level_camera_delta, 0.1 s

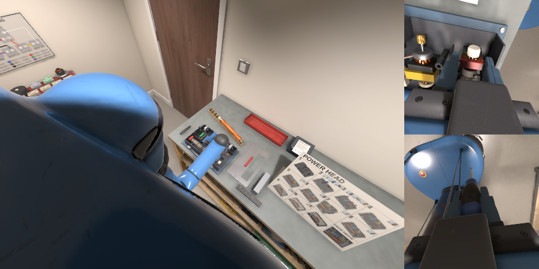R 234 931 -145, 0 100 0, 66 0 -75, 30. L 97 842 377, 0 100 0, -69 0 -72, 42. Base. Head 44 56. Camera 1728, 0 83 56, 100 0 0

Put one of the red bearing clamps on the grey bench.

R500500500500500500470 L500499500500500500484 B500500500 E500500
